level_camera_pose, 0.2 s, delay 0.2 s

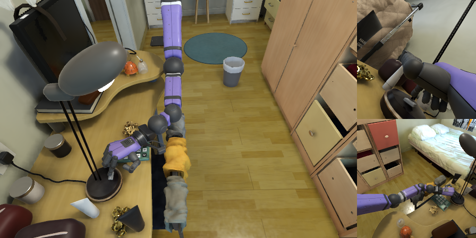R -270 596 295, -56 65 -52, -46 -76 -45, 0, tips 62 56 51, 18 51 120, 6 36 87, -9 32 79, -20 33 72. Base. Camera 1395, -5 75 66, 100 6 0
R433649324444565448454424455000t500500500i500500500m500500500r500500500l500500500 B500500500

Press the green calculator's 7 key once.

R439647339444572459440431460000m500500501
